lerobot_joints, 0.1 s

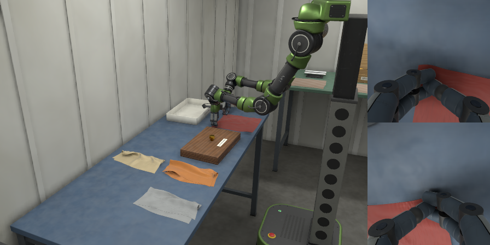R joints 12 20 73 52 -97 90, 589 -213 875, 0 21 -98, -12 -97 -20, 0, tips 0 -1 142, 12 0 145, -12 1 145. L joints -17 22 74 37 -82 108, 581 3 875, 0 1 -100, 4 -100 -1, 0, tips 0 1 143, 12 0 145, -12 -1 145. Torso joints 698. Base. Camera -73 1870 1690, 39 -84 -38, -91 -42 -1
{"right_j1.pos": 12.0, "right_j2.pos": 20.2, "right_j3.pos": 72.7, "right_j4.pos": 51.8, "right_j5.pos": -96.6, "right_j6.pos": 89.9, "right_grip.pos": 0, "right_thumb_x.pos": 0.0, "right_thumb_y.pos": -0.6, "right_thumb_z.pos": 142.0, "right_index_x.pos": 11.5, "right_index_y.pos": 0.1, "right_index_z.pos": 144.8, "right_middle_x.pos": -11.5, "right_middle_y.pos": 1.4, "right_middle_z.pos": 144.9, "left_j1.pos": -16.7, "left_j2.pos": 21.7, "left_j3.pos": 73.8, "left_j4.pos": 37.1, "left_j5.pos": -82.3, "left_j6.pos": 108.4, "left_grip.pos": 0, "left_thumb_x.pos": 0.0, "left_thumb_y.pos": 1.3, "left_thumb_z.pos": 142.6, "left_index_x.pos": 11.5, "left_index_y.pos": -0.3, "left_index_z.pos": 144.9, "left_middle_x.pos": -11.5, "left_middle_y.pos": -0.5, "left_middle_z.pos": 144.8, "t1.pos": 698.1, "forward.pos": 0.0, "left.pos": 0.0, "turn_left.pos": 0.0}

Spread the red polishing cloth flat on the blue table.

{"right_j1.pos": 12.0, "right_j2.pos": 20.0, "right_j3.pos": 73.9, "right_j4.pos": 51.9, "right_j5.pos": -97.3, "right_j6.pos": 90.7, "right_grip.pos": 0, "right_thumb_x.pos": 0.0, "right_thumb_y.pos": 12.5, "right_thumb_z.pos": 133.8, "right_index_x.pos": 11.5, "right_index_y.pos": -12.1, "right_index_z.pos": 138.7, "right_middle_x.pos": -11.5, "right_middle_y.pos": -10.6, "right_middle_z.pos": 138.2, "left_j1.pos": -16.7, "left_j2.pos": 21.6, "left_j3.pos": 74.6, "left_j4.pos": 37.0, "left_j5.pos": -82.9, "left_j6.pos": 108.8, "left_grip.pos": 0, "left_thumb_x.pos": 0.0, "left_thumb_y.pos": -13.6, "left_thumb_z.pos": 134.5, "left_index_x.pos": 11.5, "left_index_y.pos": 11.8, "left_index_z.pos": 137.9, "left_middle_x.pos": -11.5, "left_middle_y.pos": 11.5, "left_middle_z.pos": 138.7, "t1.pos": 698.0, "forward.pos": -0.1, "left.pos": 0.0, "turn_left.pos": 0.0}
